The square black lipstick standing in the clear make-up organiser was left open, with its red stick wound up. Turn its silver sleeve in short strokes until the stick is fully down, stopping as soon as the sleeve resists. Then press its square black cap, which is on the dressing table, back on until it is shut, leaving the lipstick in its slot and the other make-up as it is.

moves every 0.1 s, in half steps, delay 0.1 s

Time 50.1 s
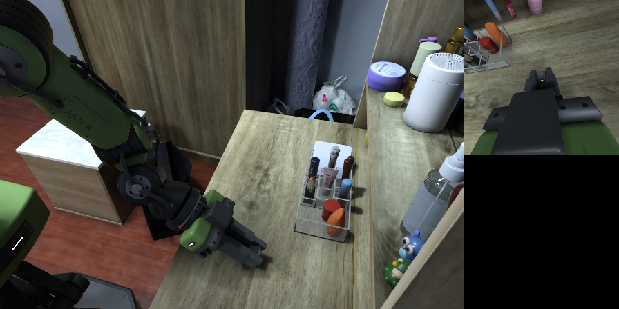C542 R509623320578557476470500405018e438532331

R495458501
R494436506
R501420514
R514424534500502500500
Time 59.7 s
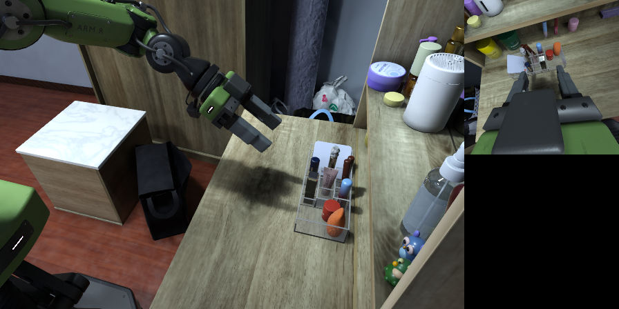C542 R516591362576557470464500407059e426529354

done
